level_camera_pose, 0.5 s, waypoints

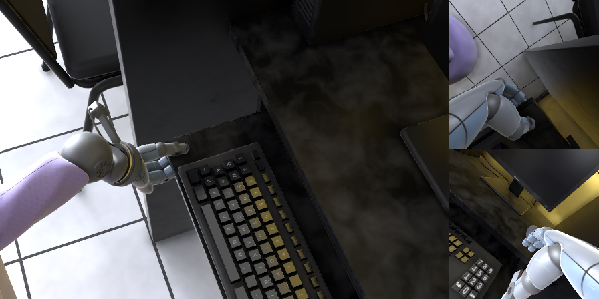R 176 732 122, 0 100 0, 93 0 36, 83, tips 17 -11 104, 26 92 107, 7 92 107. L -49 927 529, 85 25 47, 22 -97 12, 11, tips 17 -25 105, 26 -51 106, 7 -51 106. Camera 918, 2 86 50, 100 -3 0
R544683281500600500593500536083t500500500i500500500m500500500 L488732382585525547522403512011t500500500i500500500m500500500

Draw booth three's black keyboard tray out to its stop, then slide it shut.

L477732378585526546523403512000t503472488i500517490m500509495
